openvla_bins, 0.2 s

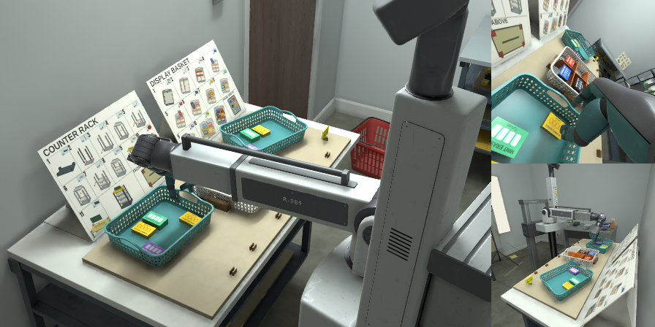R -175 85 1693, 12 86 50, 60 -46 66, 22, tips 15 19 122, 15 76 123, 6 36 87, -9 31 78, -18 32 70. Base. Camera 1139, 1 -83 -56

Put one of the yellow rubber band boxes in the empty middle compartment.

127 138 134 128 128 128 60 128 128 128 128 128 128 128 128 128 128 128 128 128 128 128 128 128 128
